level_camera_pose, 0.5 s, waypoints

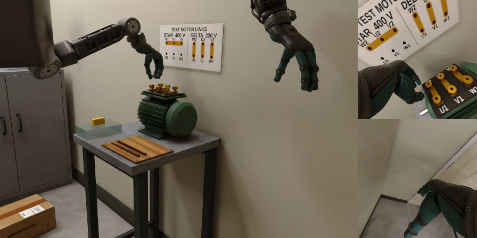R 288 94 733, 2 100 4, 41 3 -91, 96, tips 15 -12 123, 21 106 124, 4 106 125, -13 107 122. L -101 149 1253, 3 100 -4, -75 0 -66, 21, tips 15 -29 124, 21 -65 126, 4 -65 126, -13 -66 122. Base. Camera 370, 1 26 97, 100 -2 0
R572523433502600504541503409096t500500500i500500500m500500500r500500500 L475537563503600496425500434021t500500500i500500500m500500500r500500500 B500500500

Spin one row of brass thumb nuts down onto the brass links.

L475540564506600495426501432021i500500499m500500499r500501500
